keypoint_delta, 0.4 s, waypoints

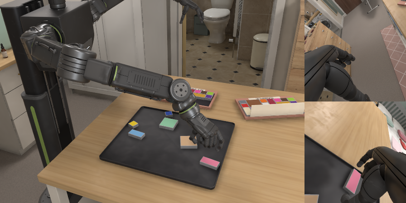R 139 594 729, -1 100 0, 85 0 -52, 41, tips 13 3 97, 12 76 98, 5 37 62, -8 34 55, -18 33 50. L 170 405 1447, 0 100 0, -100 0 3, 81, tips 13 10 103, 18 -89 104, 3 -90 105, -11 -90 102, -24 -88 86. Base. Camera 1496, -2 50 86, 100 5 0

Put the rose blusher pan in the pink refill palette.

R505513469505500498497499501t500500500m500500499l500500499 L500500500 B500500500
